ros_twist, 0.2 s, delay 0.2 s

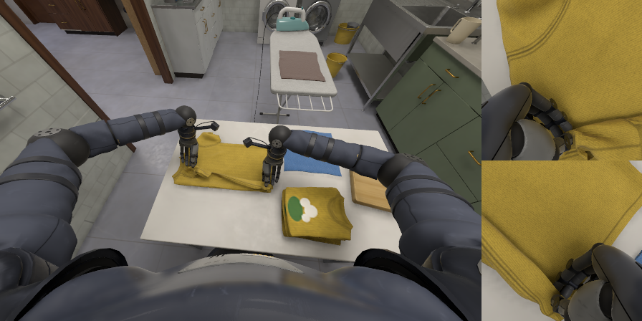R 393 -102 35, -70 7 -71, 70 -6 -71, 1, tips 15 41 122, 21 57 125, 4 57 125, -12 56 122, -28 58 109. L 479 205 40, -70 6 -71, -71 -18 69, 0, tips 16 -42 123, 21 -57 125, 4 -57 125, -13 -56 122, -29 -58 109. Base. Head 0 57. Camera 120 0 631, 54 0 -84, 0 -100 0

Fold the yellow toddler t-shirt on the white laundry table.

right_twist: {linear: {x: -0.010, y: 0.005, z: 0.010}, angular: {x: 0.00, y: 0.00, z: 0.00}}
right_gripper: {position: 0.022}
right_thumb: {thumb_x: 0.001, thumb_y: -0.006, thumb_z: -0.001}
right_index: {index_x: 0.000, index_y: 0.008, index_z: 0.000}
right_middle: {middle_x: 0.000, middle_y: 0.014, middle_z: -0.003}
right_ring: {ring_x: 0.003, ring_y: 0.016, ring_z: 0.000}
right_little: {little_x: -0.002, little_y: 0.023, little_z: 0.000}
left_twist: {linear: {x: -0.009, y: -0.005, z: 0.008}, angular: {x: 0.00, y: 0.00, z: 0.00}}
left_gripper: {position: 0.022}
left_thumb: {thumb_x: 0.001, thumb_y: 0.003, thumb_z: 0.000}
left_index: {index_x: 0.001, index_y: -0.023, index_z: -0.001}
left_middle: {middle_x: -0.001, middle_y: -0.016, middle_z: 0.000}
left_ring: {ring_x: 0.000, ring_y: -0.023, ring_z: 0.000}
left_little: {little_x: 0.000, little_y: -0.019, little_z: 0.000}
cmd_vel: {linear: {x: 0.000, y: 0.000}, angular: {z: 0.00}}
head: {pan: 0.00, tilt: 0.00}
